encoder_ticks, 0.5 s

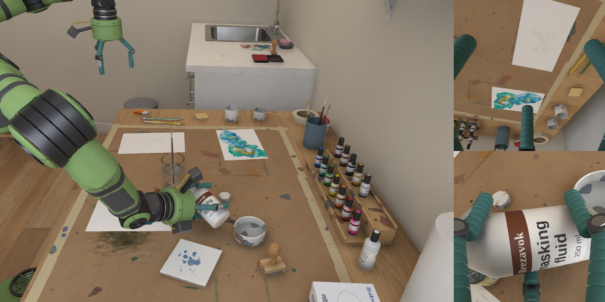R joints 37 98 -99 113 -65 -45 -44, 400 -502 69, 92 -12 -36, -1 -96 29, 74. L joints 107 9 -86 86 106 -98 79, 441 -30 293, 0 0 -100, 0 100 0, 102. Torso joints 690. Camera -114 -975 622, 66 56 -50, 67 -74 4
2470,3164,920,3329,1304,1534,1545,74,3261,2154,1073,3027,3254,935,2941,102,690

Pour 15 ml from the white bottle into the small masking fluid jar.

2461,3147,919,3333,1344,1493,1437,73,3261,2154,1073,3027,3254,935,2941,102,690
